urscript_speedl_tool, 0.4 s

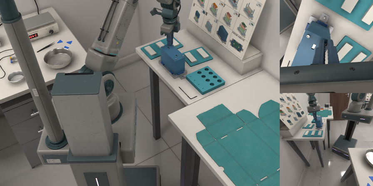R 84 986 1330, 0 100 1, 47 -1 88, 5. Base. Camera 1899, -4 70 71, 100 6 0

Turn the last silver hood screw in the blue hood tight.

speedl(in_tool([0.000, 0.000, 0.000, 0.00, -0.01, 2.09]), a=5)
rq_move(255)
set_base([0.000, 0.000, 0.000])
